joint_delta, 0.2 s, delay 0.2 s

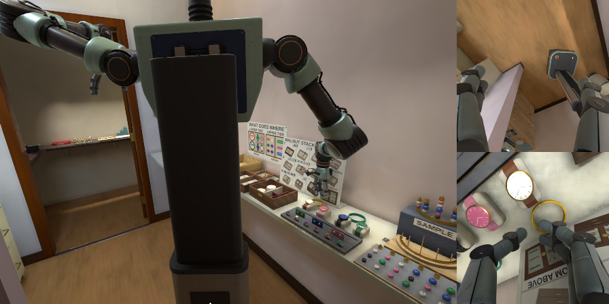R joints -5 37 78 39 -75 -11, 371 -488 70, 0 0 -100, 100 7 0, 16, tips 0 -17 145, 12 16 146, -12 16 147. L joints 12 115 104 -63 96 -78, 385 487 613, 0 0 -100, 0 -100 0, 126, tips 0 75 145, 12 -74 147, -12 -74 147. Torso joints 935. Base. Camera -601 -89 569, 96 5 -26, 4 -100 -5

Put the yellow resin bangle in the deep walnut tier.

R503493492494504497501t500500500i500500500m500500500 L501500501500501501500
